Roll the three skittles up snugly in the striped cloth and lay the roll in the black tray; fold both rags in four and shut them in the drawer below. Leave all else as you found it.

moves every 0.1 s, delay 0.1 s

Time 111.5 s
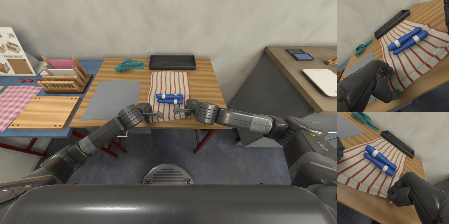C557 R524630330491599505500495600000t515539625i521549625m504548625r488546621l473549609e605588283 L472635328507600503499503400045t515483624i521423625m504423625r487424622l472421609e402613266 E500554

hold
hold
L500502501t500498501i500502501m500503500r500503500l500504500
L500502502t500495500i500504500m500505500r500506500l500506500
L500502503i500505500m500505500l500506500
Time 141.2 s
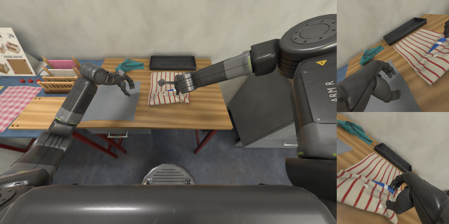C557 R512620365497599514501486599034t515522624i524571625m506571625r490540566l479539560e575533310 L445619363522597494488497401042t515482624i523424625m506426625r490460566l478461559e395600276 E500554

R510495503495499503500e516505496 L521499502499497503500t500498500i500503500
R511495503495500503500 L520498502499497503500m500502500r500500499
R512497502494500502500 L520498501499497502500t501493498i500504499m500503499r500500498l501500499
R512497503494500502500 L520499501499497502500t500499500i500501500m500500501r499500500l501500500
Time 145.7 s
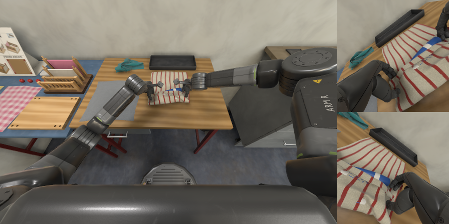C557 R526635372491600502500498600034t515522624i524571625m506571625r490540566l479539560e586547307 L472635367509600502500502400036t515478624i523428626m506428625r490460566l479461560e415607285 E500554

Rt500503500i500495500m500495500 Lt500496500i500507499m500505500
Rt500503500i500495500m500495500 Lt500496500m500505500
Ri500495500m500495500 Lt500496500i500504500m500505500
Rt500503500i500495500m500495500 Lt500496500i500504500m500505500
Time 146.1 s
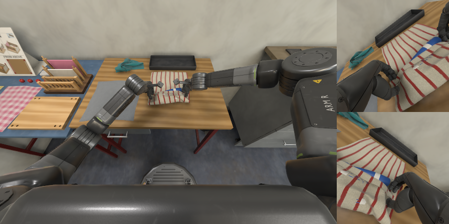C557 R526635371491600502500498600022t515527624i524564625m506564625r490540566l479539560e586547307 L472635367509600502500502400022t515473624i523437625m506435625r490460566l479461560e415607285 E500554

Rt500503500i500495500m500495500 Lt500496500m500505500
Rt500503501i500495500m500495500 Lt500496500i500504500m500505500
Rt500504501i500495500m500495500 Lt500495500i500504500m500505500
Rt500504500i500494500m500495500 Lt499495500i500504500m500505500
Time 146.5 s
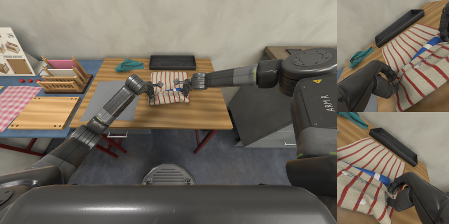C557 R526635371491600502500498600013t515530624i524558626m506558626r490540566l479539560e586547307 L472634367509600502500502400012t516468624i523441625m506440626r490460566l479461560e415607285 E500554

Rt500506500i500494500m500495500 Lt499495500i500504500m500506500
Rt500507500i500494500m500494500 Lt500495500i500504500m500506500
Ri500494499m500494500 Lt500495500i500505500m500506500
Rt500506499 Lt500494500i500505500m500506499
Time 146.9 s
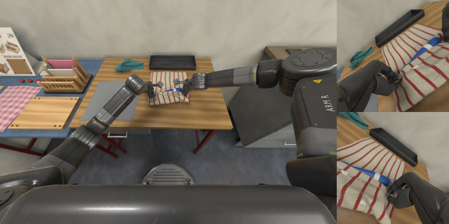C557 R526635371491600502500498600001t515536625i524552626m506551626r490540566l479539560e586547307 L472634367509600502500502400002t515463625i524446625m506446626r490460566l479461560e415607285 E500554

Rt500508499 Lt500492499i500506499m500506499
Rm500497499 Lt500493499i500503499m500503498
Rt500510497i498495498m500495497r500500499 Lt500489496i498505498m499506496r500500499l500500499
Rt501515495i497492497m499492496r500500497l500500498 Lt501483494i497507497m499509495r500500497l500500497
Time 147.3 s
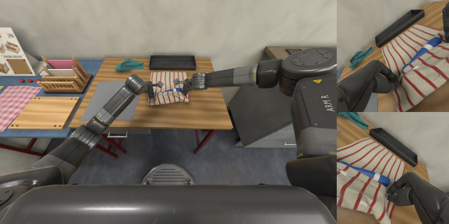C557 R526635372491600502500498600000t515537626i525549625m506550627r490540566l479539560e586547307 L472634367509600502500502400000t515462626i525450626m507448627r490460566l479461560e415607285 E500554

Rt501519493i496490496m499490494 Lt501479492i497508497m499511495l501500497
Rr500500497l501500497 Lr500500497
Rr500500497 Lr500500497l501499497
Rr500500497l501501497
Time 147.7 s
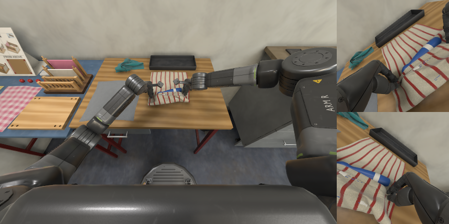C557 R525635372491600502500498600000t516538626i525549625m507548626r490540563l479539557e586547307 L472634367509600502500502400000t515463626i523451625m508450626r490460563l479461557e415607285 E500554

Rr500500497 Lr500500497
Rr500500497l500500498 Lr500500497l500500498
Rr500501497l500500498 Ll500500498
R500497499l500500498 L500497500r500499497l500499498
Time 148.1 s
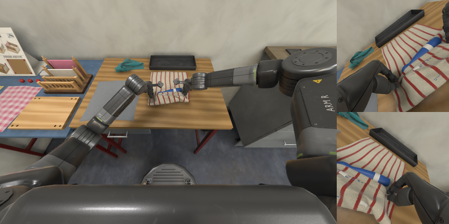C557 R525635372491600502500498600000t516537626i525549625m508548626r490540560l479540554e586547307 L472634367509600502500502400000t515463626i523451625m508450626r490460560l479460554e415607285 E500554

R500494500499500500500r500501498l500501498 L500494501499500500500
R500489501498500500500 L500490502498500500500l500499499
R500486501497500500500r499501498l500501499 L500486503497500500500r499499499l500499499
R500485501496500500500l500501499 L500485505496500500500
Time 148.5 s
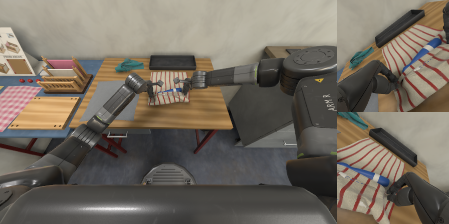C557 R526633372491600500500500600000t516537626i525549625m508548626r490541557l479541552e586546307 L472633367509600500500500400000t515463626i523451625m508450626r490459557l479459552e416606286 E500554

R500486502496500500500r500501499e495486501 L500486505496500500500r499499499
R500488503496500500500r500502499e495489501 L500489506496500500500r500498499
R500491503496500500500 L500491505496500500500
R500493503496500500500 L500492507496500500500
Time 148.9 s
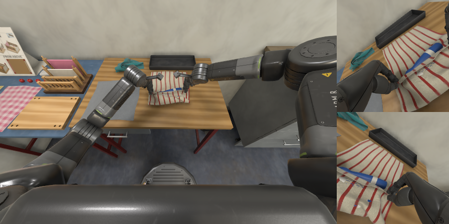C557 R526628372491600495500505600000t516537626i525549625m508548626r490542556l478542551e585541307 L472628369509599495500495400000t515463626i523451625m508450626r490458556l478458551e418603290 E500554

R500495504495500500500 L500495507495500500500
R500496505495500500500 L499496508495500500500
R500496505496500500500 L499496508495500500500
R500497505496500500500 L500496509496500500500
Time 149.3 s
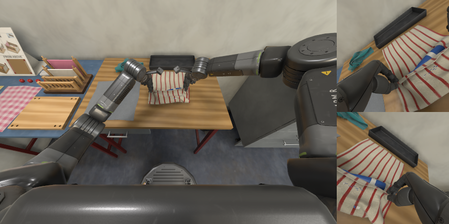C557 R526626374491599489500511599000t516537626i525549625m508548626r490543556l478542551e583540308 L472626372509599488500488401000t515463626i523451625m508450626r490457556l478458551e420599294 E500554

R500497506496500500500 L500497510496500500500
R500498507495500500500 L500498510495500500500
R500498507496500500500 L500498510495500500500
R500499508497500500500 L500498510
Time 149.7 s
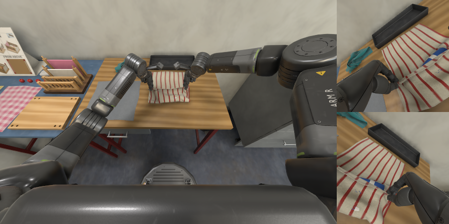C557 R526626376491598483500517599000t516537626i525549625m508548626r490543556l478542551e581541309 L472626376509598482500482402000t515463626i523451625m508450626r490457556l478458551e424596298 E500554

R500498508498500500500 L500498510
R500499509 L500499511
R500499510 L500499512
R500500511 L500499512
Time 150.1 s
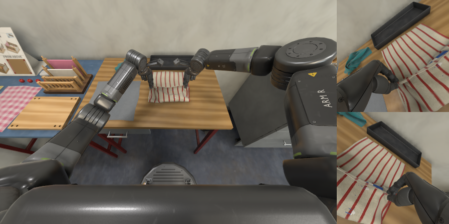C557 R526625380491598480500520598000t516537626i525549625m508548626r490543556l478542551e579543310 L472625380509597479500479402000t515463626i523451625m508450626r490457556l478458551e427593300 E500554

R500500510 L500500510
R500500507 L500500508
R500500504 L500499505
R500499502
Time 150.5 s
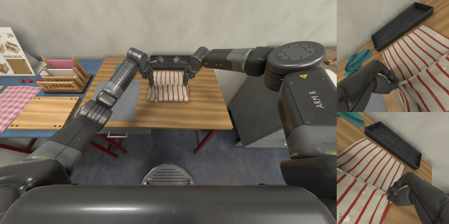C557 R526626384491597480500521598000t516537626i525549625m508548626r490543556l478542551e576546311 L472626384509597480500480402000t515463626i523451625m508450626r490457556l478458551e429590302 E500554

hold
L500499499
hold
hold
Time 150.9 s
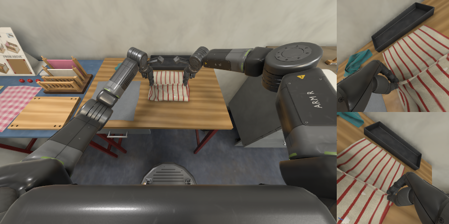C557 R526626385491598480500520598000t516537626i525549625m508548626r490543556l478542551e575546311 L472626385509598480500480402000t515463626i523451625m508450626r490457556l478458551e430590303 E500554

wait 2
R500498500 L500499500499500500500
R500498502499500500500 L500499502
R500499504 L500498504
R500500506499500500500 L500498506
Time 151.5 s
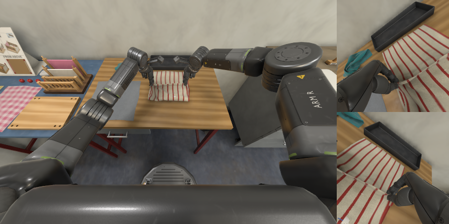C557 R526626385491597479500521598000t516537626i525549625m508548626r490543556l478542551e575546311 L472626385509597479500479402000t515463626i523451625m508450626r490457556l478458551e430589303 E500554

R500499506499500500500 L499499507499500500500
R500499506 L499499506
R500499505499500500500 L500499506499500500500
R500499505499500500500 L500499505499500500500
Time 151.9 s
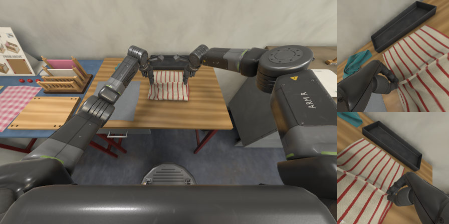C557 R526626388491597478500522597000t516537626i525549625m508548626r490543556l478542551e572548312 L472626388509597478500478403000t515463626i523451625m508450626r490457556l478458551e433586305 E500554

R500499505499500500500 L500499504
R500500504499500500500 L499500504499500500500
R500501503498500500500 L500501503498500500500
R500503503498500500500 L500503503
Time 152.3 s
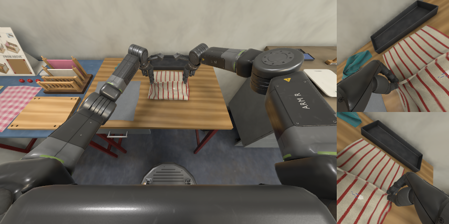C557 R526626390491597476500524597000t516537626i525549625m508548626r490543556l478542551e570550312 L472626390509597476500476403000t515463626i523451625m508450626r490457556l478458551e435584306 E500554

R500504503498500500500 L500505502498500500500
R500506502498500500500 L499506501498500500500
R499506500 L500506500
R500506498 L500505498
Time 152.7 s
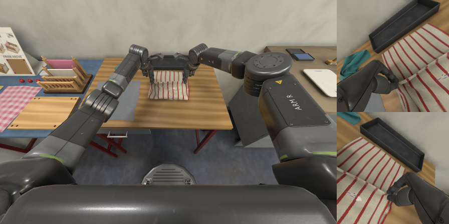C557 R526628391491596473500527596000t516537626i525549625m508548626r490543556l478542551e566553313 L472628391509596473499473404000t515463626i523451625m508450626r490457556l478458551e438582307 E500554

R500505497 L500505497
R500505496500500499500 L499505496
R500505495 L500505495
R500504494 L500504495
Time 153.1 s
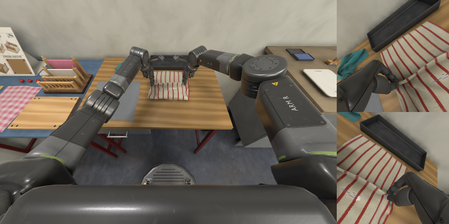C557 R526631391491596473500527596000t516537626i525549625m508548626r490543556l478542551e565555313 L472631391509596473500473404000t515463626i523451625m508450626r490457556l478458551e438583307 E500554

R500504494501500500500 L500504494
R500504494 L500504493501500500500
R500503493502500500500 L500503493502500500500
R500503493502500500500 L500503493
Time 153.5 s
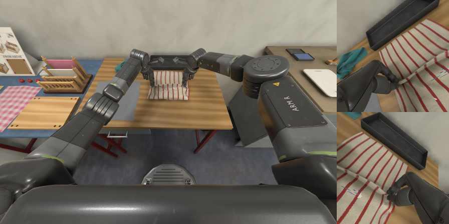C557 R526633389492596473500527596000t516537626i525549625m508548626r490543556l478542551e567555313 L472633389509596473500473404000t515463626i523451625m508450626r490457556l478458551e437585306 E500554

R500501492 L499502492502500500500
R500501492502500500500 L500502492502500500500
R500500492502500500500 L500501492502500500500
R500500492503500500500 L500500493502500500500
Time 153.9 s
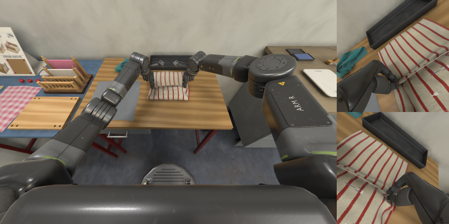C557 R526634387492597476500525597000t516537626i525549625m508548626r490543556l478542551e570553312 L472634387509597476500476403000t515463626i523451625m508450626r490457556l478458551e434589303 E500554

R501500493 L500500493502500500500
R500500493502500500500 L500500493502500500500
R499500495e502497499
R500500496e500496500 L499500496e495501499
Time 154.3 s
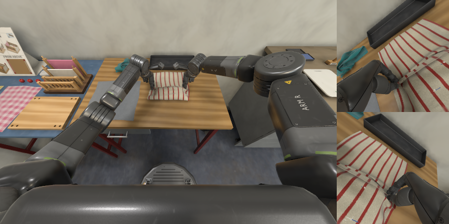C557 R526635385492597479500522598000t516537626i525549625m508548626r490543556l478542551e573552312 L472634385509597478500478402000t515463626i523451625m508450626r490457556l478458551e431592301 E500554

R500500497 Le496499500
hold
hold
hold
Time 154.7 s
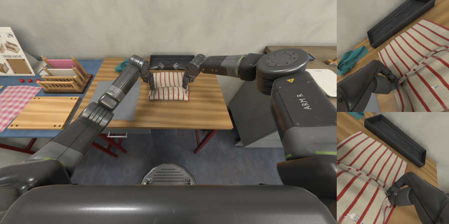C557 R526634384492597479500521598000t516537626i525549625m508548626r490543556l478542551e573550312 L472634384509597479500479402000t515463626i523451625m508450626r490457556l478458551e430592301 E500554

Rt500517494i497493498m498494497r500499501l500500501 L500499499501500500500t501481494i499505498m498507496r500500501
Rt500507497i499503500m499503499r500498504l501498502 Lt501492497i500497500m499498498r500501502l501502502
Rt499495498i500512501m500514499r500498507l500499504 Lt500504498i501488501m499488499r500501505l500501505
Rt499491499i500514501m500514500r500498508l500498505 Lt500509499i501485501m499485500r500502505l500502505
Rt499488500i500516499m499517501 Lt500511499i500484499m498486500
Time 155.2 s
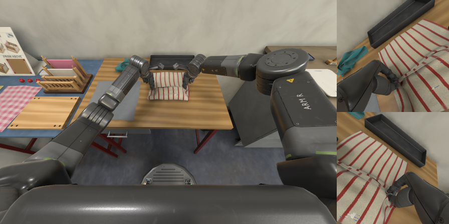C557 R526635384492597479500521598003t516537624i524554626m507555624r490541561l478540554e573550312 L472634384509598480500479402004t515463624i524445626m507443625r490458560l478460554e430593301 E500554

Rt500493501i499512499m499508501r500499503l500500502 Lt500507500i500491499m499493500r500500502l500500502
Rt500498500i499509499m499506501r500500502l501500502 Li500497499r500500502l501500502
Lm500498501r500500502
Li500501500r500500502l500500502
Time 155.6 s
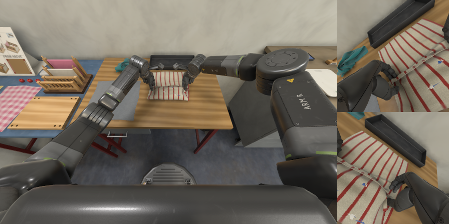C557 R526634384492597479500521598023t515528624i523568625m506565625r490540566l478539558e573550312 L472634384509598480500480402023t515472624i524434625m506434625r490459563l479461558e430593301 E500554

Ri500501500m500503501l500500502 Lr500500502l500500502
Rt500504499i500502500m500501500l500500501
Rt501509498i500499500m500498499r500500498l500500499 Lr500501501
Rt501513497i500496500m500495499r500500497l501500497 Lr500501501
Rt501512497m500495499r500500497 Lm501498501
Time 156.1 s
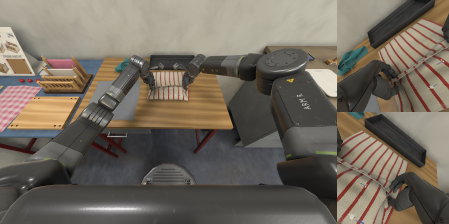C557 R526635384492597479500521598017t516534623i523568624m506564624r490540565l479539558e573550312 L472634384509598480500480402023t515472624i524435625m506434625r490459565l478461560e430593301 E500554

R500499499i500497500m500496499r500500497l501501497
Rt500501500m500498500r500500497
Rt499497501m500500501r500500497l500500498
Rt499485503i501501501m500506502r500500502l500499502 Lm500499501
